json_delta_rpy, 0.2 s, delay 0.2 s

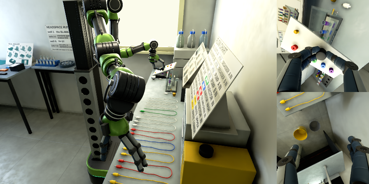R 341 -878 322, 17 -27 -95, 91 -33 26, 126, tips 0 -75 146, 12 74 147, -12 74 147. L 441 292 183, 58 11 -81, -79 -14 -59, 15, tips 0 15 143, 12 -16 145, -12 -20 146. Base. Camera 458 -1247 757, -13 87 -47, 99 13 -3

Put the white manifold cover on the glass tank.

{"left": {"position": {"x": 11.5, "y": -2.2, "z": 4.6}, "rotation": {"roll": -6.3, "pitch": 1.4, "yaw": 11.7}, "grip": 0.00}}
